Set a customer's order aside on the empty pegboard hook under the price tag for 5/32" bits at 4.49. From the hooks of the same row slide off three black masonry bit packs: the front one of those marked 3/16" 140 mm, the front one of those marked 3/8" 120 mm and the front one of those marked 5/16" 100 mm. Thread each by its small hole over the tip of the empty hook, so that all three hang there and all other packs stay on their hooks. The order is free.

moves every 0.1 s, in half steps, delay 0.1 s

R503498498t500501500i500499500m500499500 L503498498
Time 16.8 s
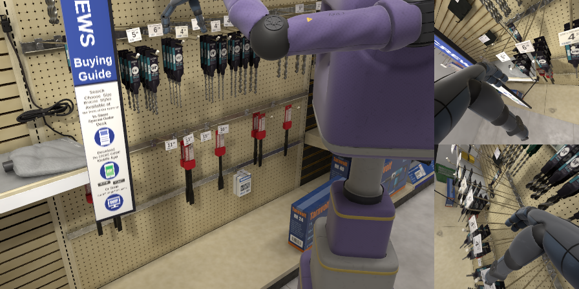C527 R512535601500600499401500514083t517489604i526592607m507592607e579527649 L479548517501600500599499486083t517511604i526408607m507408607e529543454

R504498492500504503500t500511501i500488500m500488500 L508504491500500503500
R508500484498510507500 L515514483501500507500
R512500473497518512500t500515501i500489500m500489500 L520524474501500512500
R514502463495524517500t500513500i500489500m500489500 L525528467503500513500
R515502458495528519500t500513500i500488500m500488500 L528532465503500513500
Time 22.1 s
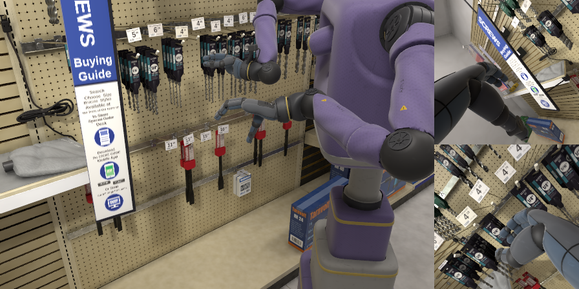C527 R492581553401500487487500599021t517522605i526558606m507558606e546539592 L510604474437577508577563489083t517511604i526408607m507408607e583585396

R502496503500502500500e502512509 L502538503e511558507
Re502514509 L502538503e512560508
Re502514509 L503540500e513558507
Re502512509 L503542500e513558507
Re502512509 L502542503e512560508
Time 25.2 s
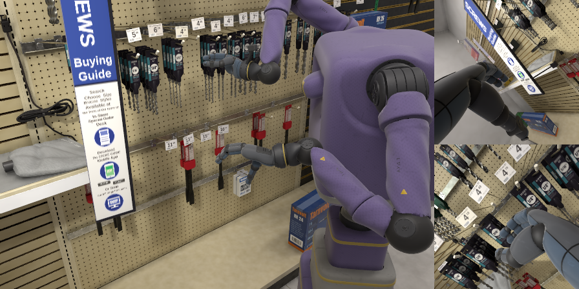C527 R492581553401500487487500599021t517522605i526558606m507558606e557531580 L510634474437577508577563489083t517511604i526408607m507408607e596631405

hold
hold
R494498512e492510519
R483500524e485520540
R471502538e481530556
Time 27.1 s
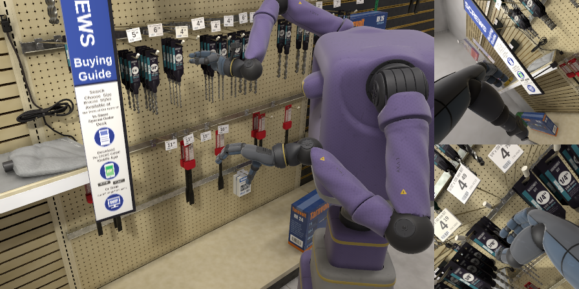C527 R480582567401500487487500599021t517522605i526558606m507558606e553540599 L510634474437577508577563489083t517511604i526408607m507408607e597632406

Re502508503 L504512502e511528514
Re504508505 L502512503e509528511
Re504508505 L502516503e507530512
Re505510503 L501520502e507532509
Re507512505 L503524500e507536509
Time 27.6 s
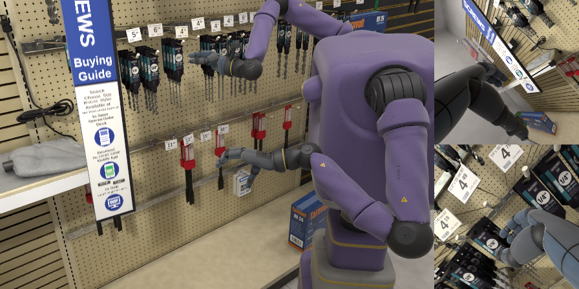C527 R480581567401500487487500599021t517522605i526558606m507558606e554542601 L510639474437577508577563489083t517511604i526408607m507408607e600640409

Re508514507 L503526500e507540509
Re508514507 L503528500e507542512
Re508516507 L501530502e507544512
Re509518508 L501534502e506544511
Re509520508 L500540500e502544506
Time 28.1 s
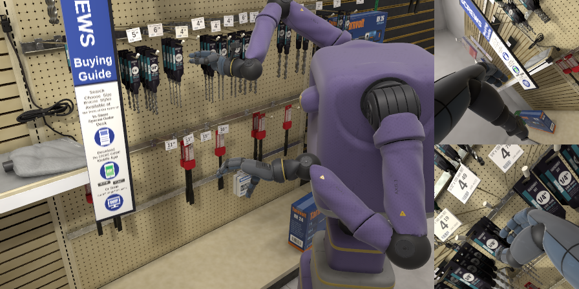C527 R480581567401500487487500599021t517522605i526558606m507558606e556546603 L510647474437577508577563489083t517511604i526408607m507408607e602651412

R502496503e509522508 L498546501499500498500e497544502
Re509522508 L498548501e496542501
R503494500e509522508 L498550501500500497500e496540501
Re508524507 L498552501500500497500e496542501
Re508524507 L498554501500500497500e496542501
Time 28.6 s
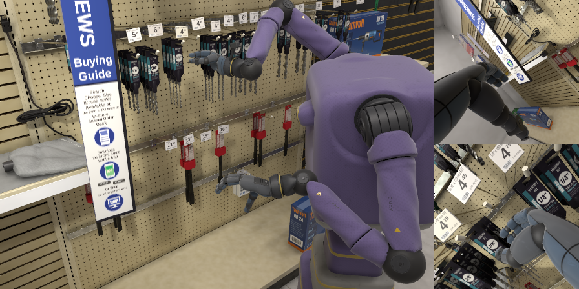C527 R480581567401500487487500599021t517522605i526558606m507558606e559551605 L509661474439579508578562489083t517511604i526408607m507408607e602663412

Re506526508 L498556501499500496500e497544502
Re506526508 L498556501e495542504
Re506526508 L497556502499500496500e495542504
Re505526506 L498550501e494540502
Re505528506 L498548501500500497500e493540501
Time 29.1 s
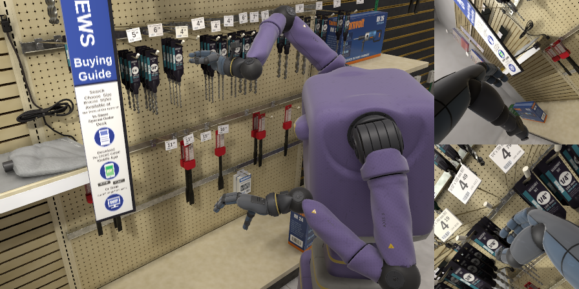C527 R480581567401500487487500599021t517522605i526558606m507558606e561558607 L508677474442581508580559489083t517511604i526408607m507408607e601674413

Re505528506 L498552501499500496500e493542501
Re504528505 L497552502e491542502
R502498503e502530506 L498550501499500496500e491540502
Re502530506 L498550501e493540501
Re501530504 L497548500500500497500e490540500
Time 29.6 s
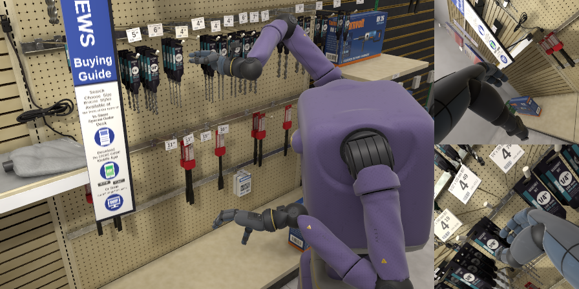C527 R480581568401500487487500599021t517522605i526558606m507558606e563565609 L507691474445583507582556489083t517511604i526408607m507408607e600685413

R503498500e501532504 L498546501499500496500e490540500
Re500530503 L498542501499500496500e488540501
Re500530503 L498540501e489538499
R503498500e498528501 L498536501500500497500e489534499
Re498524501 L498532501e490528500
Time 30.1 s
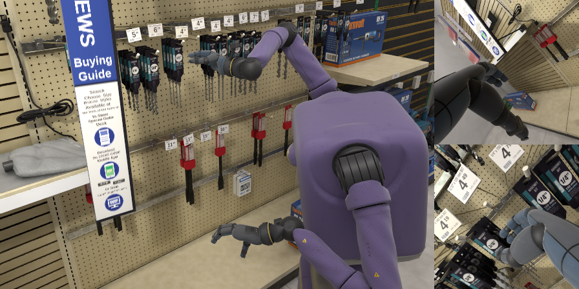C527 R480581567401500487487500599021t517522605i526558606m507558606e564573611 L506704475447585507584553488083t517511604i526408607m507408607e598695412

Re497518500 L500528500499500498500e494524502
Re496516501 L500526500498500497500e496520501
Re496514501 L500520500e494516502
R501502502 L501516502e496514501
L501512502502500499500e496510501
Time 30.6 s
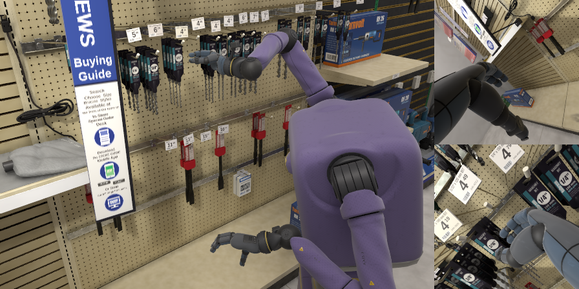C527 R480581567401500487487500599021t517522605i526558606m507558606e564577611 L506711474449586506585551488083t517511604i526408607m507408607e597700412

L501506502e496506501
Le497502502
hold
hold
hold
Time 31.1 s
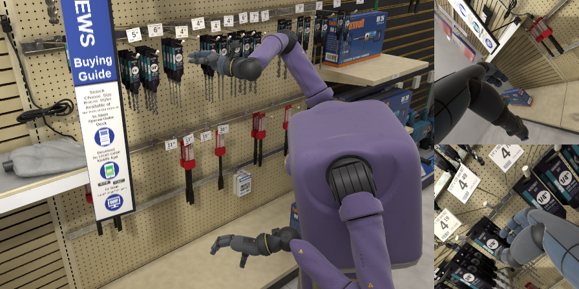C527 R480582568401500487487500599021t517522605i526558606m507558606e564577611 L506712475450586507585551488083t517511604i526408607m507408607e597700413

hold
R491498507e485514507
R481498515e473524514
R474500515500502500500e475522510
R476498509
R480498501
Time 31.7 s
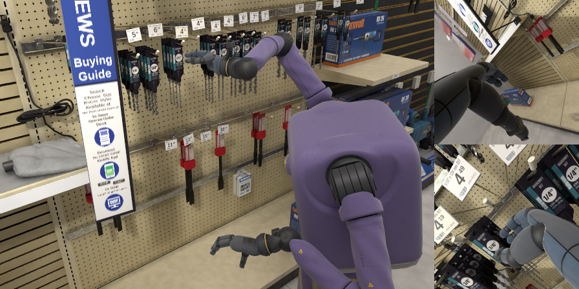C527 R475582570401500488488500599021t517522605i526558606m507558606e559581613 L506713475450586507585551488083t517511604i526408607m507408607e597700413

R483498498
R485498497
R489498496t500505500i500495500m500495500
R492498496
R496498498i500495500m500495500
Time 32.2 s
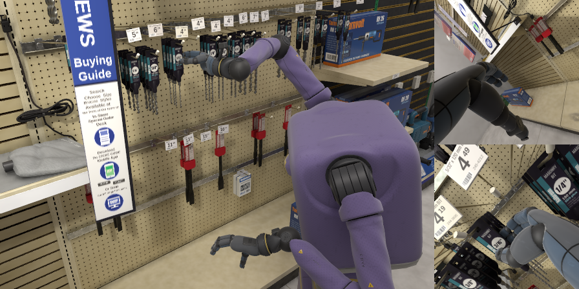C527 R470582569401500488488500599016t517524605i526556606m507556606e557582611 L506713475450586507585551488083t517511604i526408607m507408607e597700412

Rt500503500i500495500m500495500
Rt500503500i500495500m500495500
Rt500503500i500495500m500495500
Rt500503500i500495500m500495500
Rt500504500i500495500m500495500
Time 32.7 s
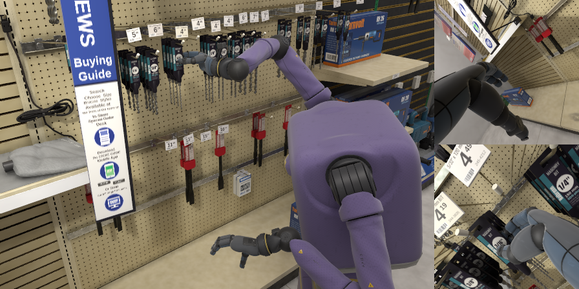C527 R470582569401500488488500599004t517529605i526548607m507548607e557582610 L506713475450586507585551488083t517511604i526408607m507408607e597700412

Rt500504500
Rt500505498i500497498m500499499
Rt501515494i500491494m500495497
Rt503525488i500484490m500491495
Rt503526487i500482489m500490495
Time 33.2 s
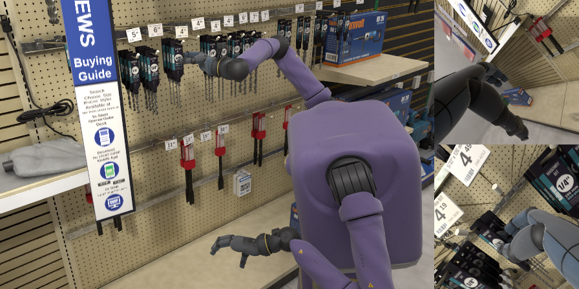C527 R470582569401500488488500599000t517532605i526546606m507546606e557582610 L506713475450586507585551488083t517511604i526408607m507408607e597700412

R503496500500498500500
R506496498499492496500i500482489
R510494497495486491500m500490495
R513494494487482487500
R513494490482480486500
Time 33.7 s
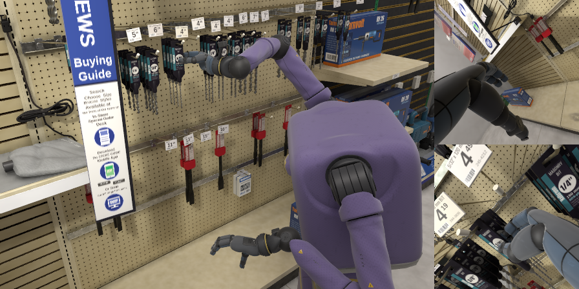C527 R471581568402504480481503598000t517533605i526545606m507545606e558582614 L506713475450586507585551488083t517511604i526408607m507408607e597700412

R513494487480478488500
R513494487477478487500
R513494487476480489500
R513492487476480489500
R513492487476480489500
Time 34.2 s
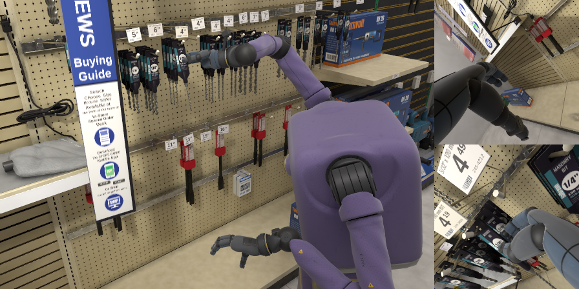C527 R474581564409509460464526590000t517533605i526545606m507545606e560585621 L506713475450586507585551488083t517511604i526408607m507408607e597700412

R513494487474482490500
R513496487473484491500
R513494487473484491500
R513492487474484490500
R511492489473486488500
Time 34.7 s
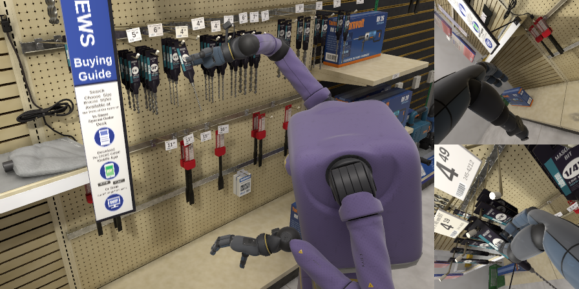C527 R477579560417506444454550573000t517533605i526545606m507545606e559588626 L506713475450586507585551488083t517511604i526408607m507408607e597700412

R510490490470490488500
R508490491473492488500e499506506
R506494495484494492500
R506496498493498498500
hold
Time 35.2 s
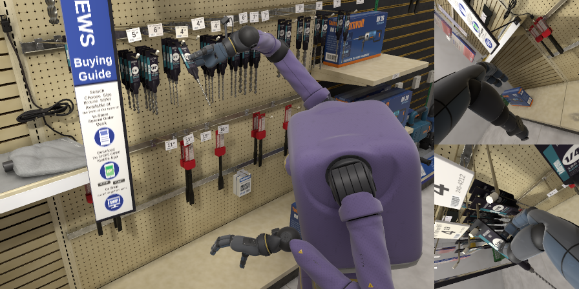C527 R479578557422501437454568557000t517533605i526545606m507545606e559590628 L506713475450586507585551488083t517511604i526408607m507408607e597700412

hold
hold
hold
R502498499
R502500499
hold
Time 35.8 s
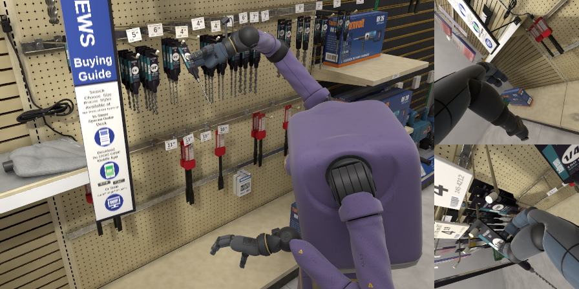C527 R479578557422500437454568557000t517533605i526545606m507545606e559590627 L506713475450586507585551488083t517511604i526408607m507408607e597700412

hold
R506496501501502494500
R507492499500504490500
R509490498
R506492498
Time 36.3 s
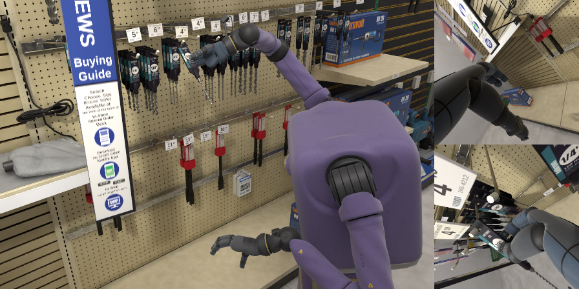C527 R479577557421504439458570558000t517533605i526545606m507545606e559589626 L506713475450586507585551488083t517511604i526408607m507408607e597700412

R504492499
R506492498
R508492497
R506492495
hold
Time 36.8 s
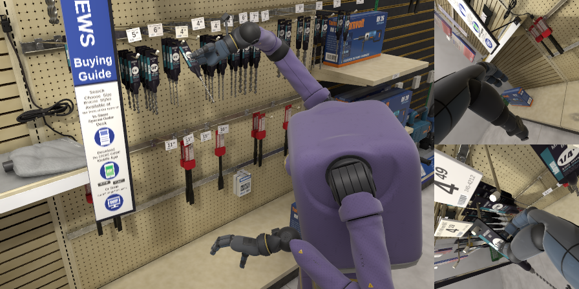C527 R480576556421504439459570558000t517533605i526545606m507545606e559588625 L506713475450586507585551488083t517511604i526408607m507408607e597700412

hold
hold
R502498506
R502502509
R501502507500500500500
R501500502
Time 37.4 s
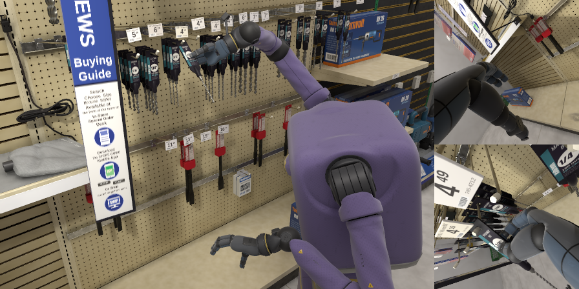C527 R480576557421504438458570558000t517533605i526545606m507545606e560588626 L506712475450586507585551488083t517511604i526408607m507408607e597700412

R503496500
R506494498
R506492498
R505492496
hold
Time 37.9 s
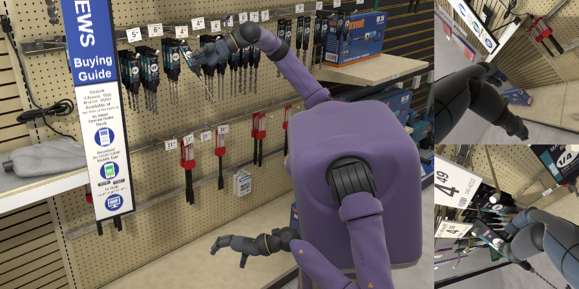C527 R480576557421504439459570558000t517533605i526545606m507545606e560588625 L506713475450586507585551488083t517511604i526408607m507408607e597700412

hold
hold
R505494496501502502500
R507490492500504503500
R508488491493504498500
R508488491488502492500
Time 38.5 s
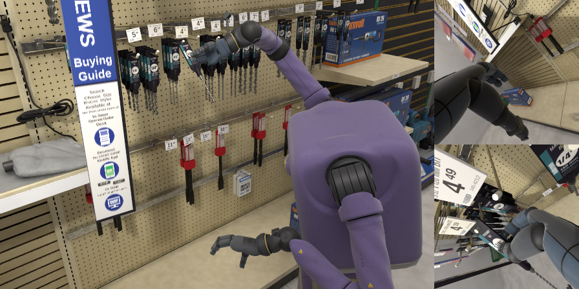C527 R481575555420503440459570558000t517533605i526545606m507545606e560587624 L506713475450586507585551488083t517511604i526408607m507408607e597700412

R510486490482500486500
R511484489479500483500
R509484493478500485500
R509484493479500486500
R509490493487500490500
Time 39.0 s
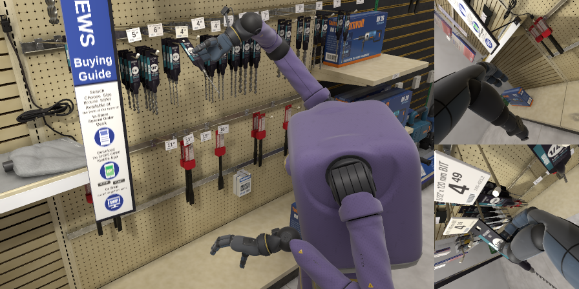C527 R483571553420503440470584544000t517533605i526545606m507545606e558586621 L506713475450586507585551488083t517511604i526408607m507408607e597700412

R511498489
R514502486507502502500
R514504486517504505500
R513502490517504505500
R511500494517504505500
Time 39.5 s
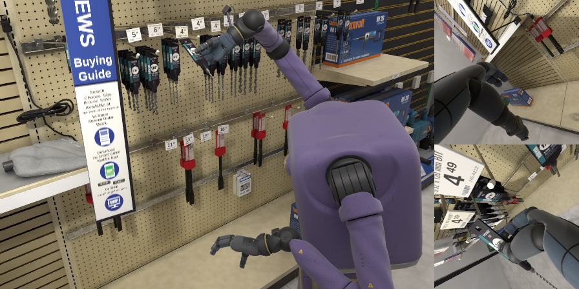C527 R485572549419506441472583548000t517533605i526545606m507545606e559584618 L506713475450586507585551488083t517511604i526408607m507408607e597700412

R513498500519506505500
R519498505522508505500
R532494531521506507500
R540492557515504506500e519510546
R538490567508502504500e515518552
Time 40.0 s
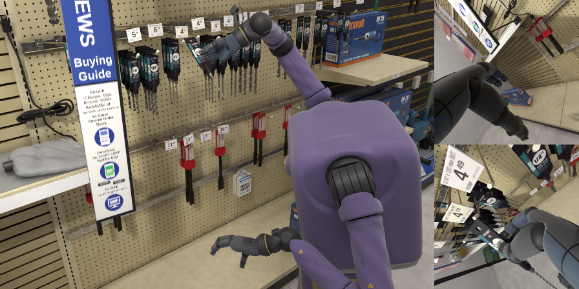C527 R490572553416512447470571563000t517533605i526545606m507545606e563582621 L506713474450586507585551488083t517511604i526408607m507408607e597700412

R528494554504500502500
R517496538
R510496525
hold
R502498503
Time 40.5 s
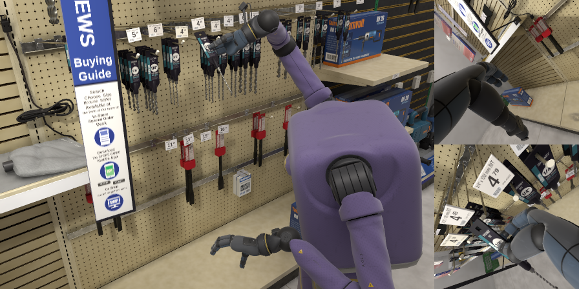C527 R495571565416512448469569565000t517533605i526545606m507545606e566585629 L506713475450586507585551488083t517511604i526408607m507408607e597700412

hold
hold
R499498506
R494498512
R493500513
R495504509
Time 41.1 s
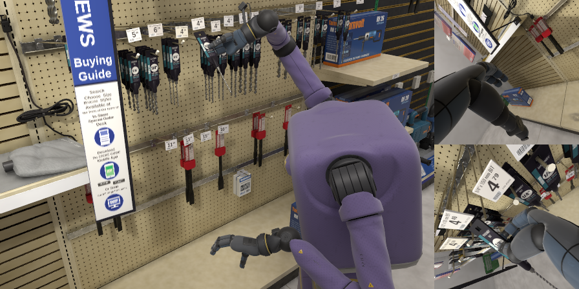C527 R494571566416512448470569565000t517533605i526545606m507545606e566586630 L506713475450586507585551488083t517511604i526408607m507408607e597700413

R499504506
R501502504
R501502504
R501502504
R500500503
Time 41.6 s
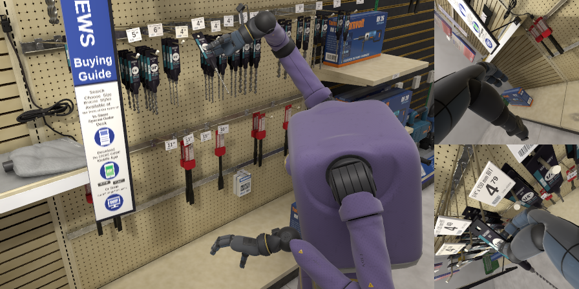C527 R493573568416512448469569565000t517533605i526545606m507545606e566587631 L506713475450586507585551488083t517511604i526408607m507408607e597700413

hold
hold
hold
R504494499
R508492497
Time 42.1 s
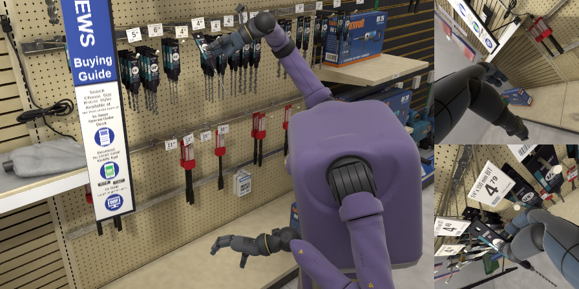C527 R493573568416512448469569566000t517533605i526545606m507545606e566587631 L506713475450586507585551488083t517511604i526408607m507408607e597700413

hold
Rt504524488i500481488
R502498503
R502500503
R501502504
R500502503
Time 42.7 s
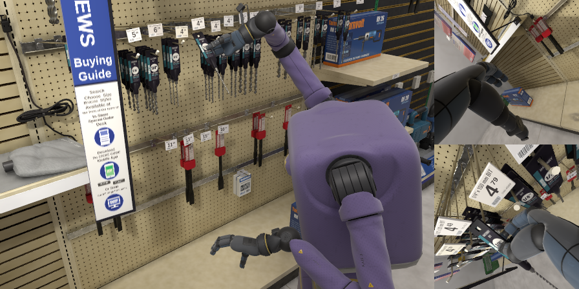C527 R493573568416512448470569565000t517533605i526545606m507545606e566587631 L506713475450586507585551488083t517511604i526408607m507408607e597700413

hold
hold
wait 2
R502500503
R499504506500500497500
R496508508
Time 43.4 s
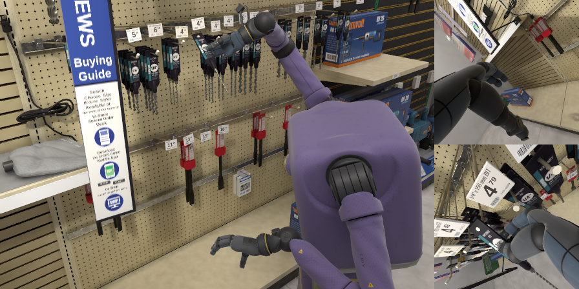C527 R493573569416512448470569565000t517533605i526545606m507545606e566588632 L506713475450586507585551488083t517511604i526408607m507408607e597700413

R496508508502502499500
R496510511512506503500
R494510512523512507500
R495506509529516508500
R496502508531520506500
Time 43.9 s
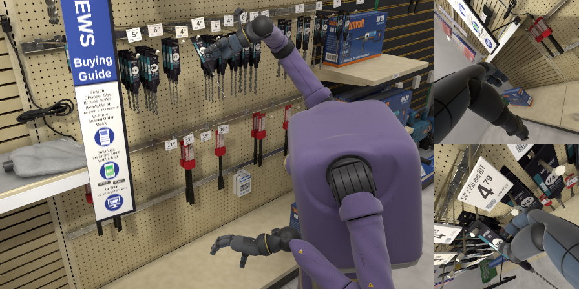C527 R490577571412516455473561575000t517533605i526545606m507545606e566587630 L506713475450586507585551488083t517511604i526408607m507408607e597700412

R498502507531522506500
R497504505531522506500
R497502505529522508500
R495502507527522509500
R495504507527522512500e498484468
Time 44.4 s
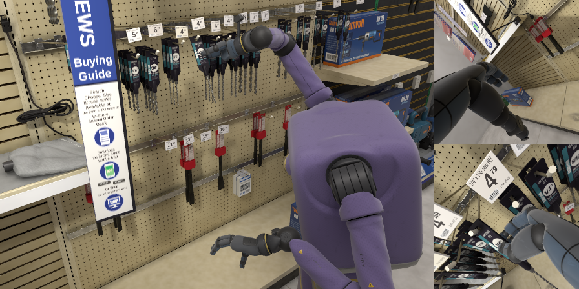C527 R488578574404520478487536592000t517533605i526545606m507545606e565582622 L506713475450586507585551488083t517511604i526408607m507408607e597700413

R495504507527522512500
R495502509527520515500
R492502509527520515500
R493504511526520517500
R493504511525516519500t503519492i500485491m500492496
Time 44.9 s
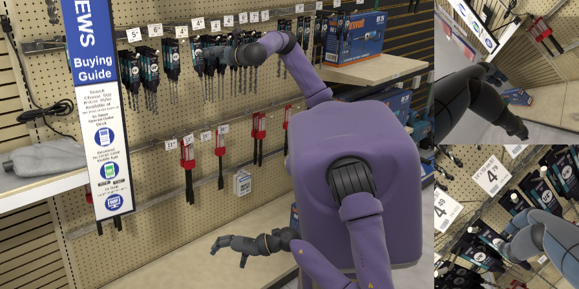C527 R486580576401510502503511599000t517533605i526545606m507545606e563579614 L506713475450586507585551488083t517511604i526408607m507408607e597700412

R497502505516508510500t501507498i500495498m500497499
Rt500499500i500501500m500501500
R503498500t500497500i500503500m500503500
Rt500496500i500505500m500505500
Rt500489500i500512500m500512500
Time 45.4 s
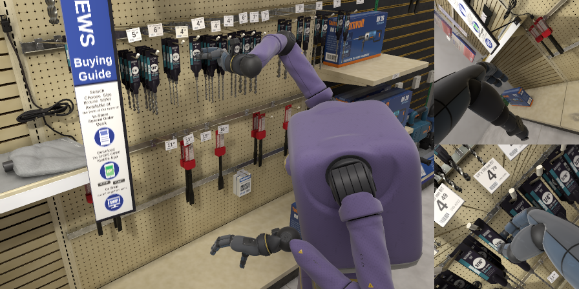C527 R484580577400503508508501600002t517530605i526548606m507548606e563579613 L506713475450586507585551488083t517511604i526408607m507408607e597700412

Rt500492500m500510500
Rt500495500i500506500
Ri500502500
hold
R502496503
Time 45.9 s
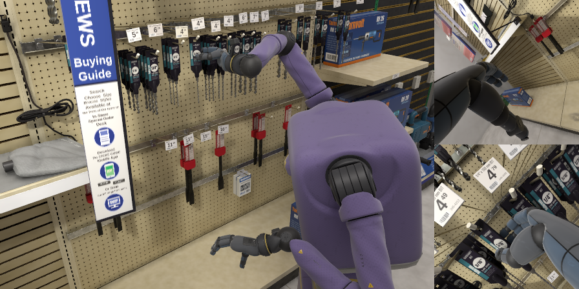C527 R484580577400503508508501600021t517522605i526558606m507558606e562579613 L506713475450586507585551488083t517511604i526408607m507408607e597700412

hold
hold
hold
hold
R505498496
R506498495
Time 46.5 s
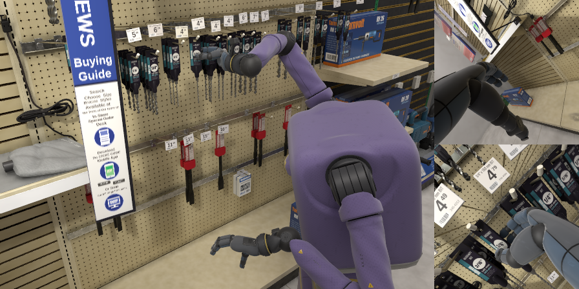C527 R484580578400503508508501600021t517522605i526559606m507559606e563579613 L506713475450586507585551488083t517511604i526408607m507408607e597700412

R514496492
R522496493
R534498488
R538498483
R520504461
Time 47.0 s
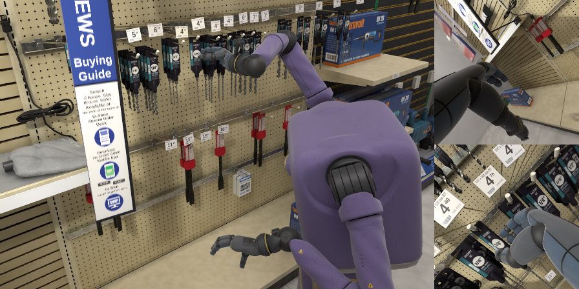C527 R490580575400503508508501600021t517522605i526559606m507559606e564577612 L506713475450586507585551488083t517511604i526408607m507408607e597700412

R493510439501496502500
R457512432501488502500
R433510438500480503500
R424510443501478504500
R425508447502480503500
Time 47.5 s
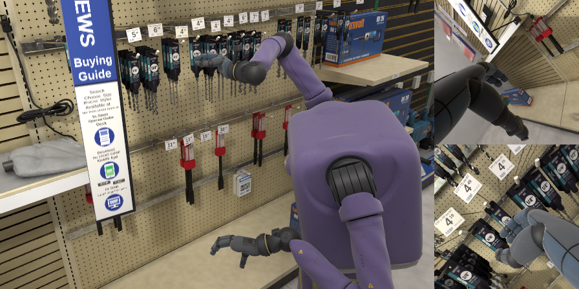C527 R481583559400502498498501600022t517522605i526559606m507559606e555580600 L506713475450586507585551488083t517511604i526408607m507408607e597700413

R432506459501484502500
R442502475501488502500
R454500490
R469498499
R486498501
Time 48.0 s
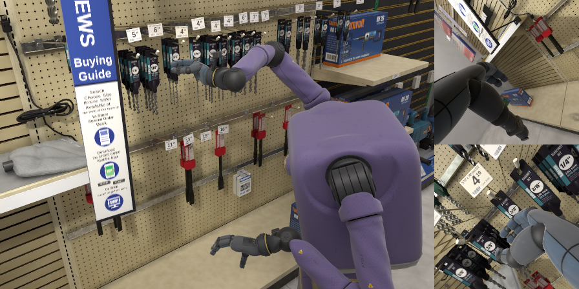C527 R464585550401500488488500599022t517522605i526559606m507559606e549585594 L506713475450586507585551488083t517511604i526408607m507408607e597700412

R498496501
hold
hold
hold
R490500510
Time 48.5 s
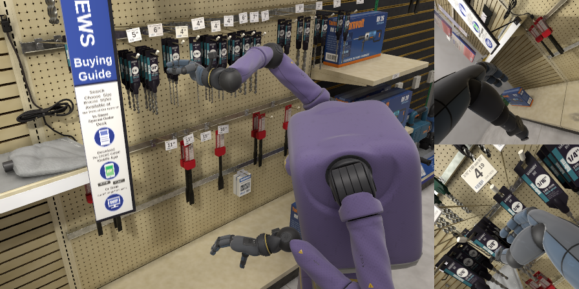C527 R463585550401500487487500599022t517522605i526559606m507559606e548586593 L506713475450586507585551488083t517511604i526408607m507408607e597700412

R475500517
R470500516
R473500508
R481498502
R484496500
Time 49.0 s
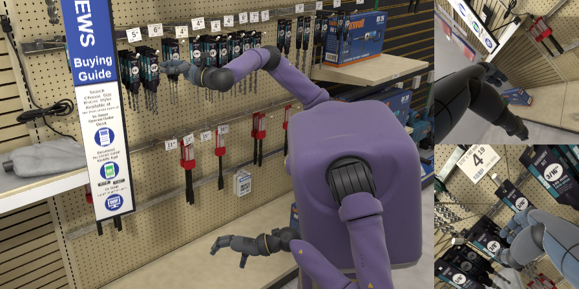C527 R456585553401500487487500599022t517522605i526559606m507559606e546588593 L506713475450586507585551488083t517511604i526408607m507408607e597700412

R486496498
R488498494t500504500i500495500m500495500
R493498495
R496496498t500504500i500495500m500495500
Rt500503500i500495500m500495500
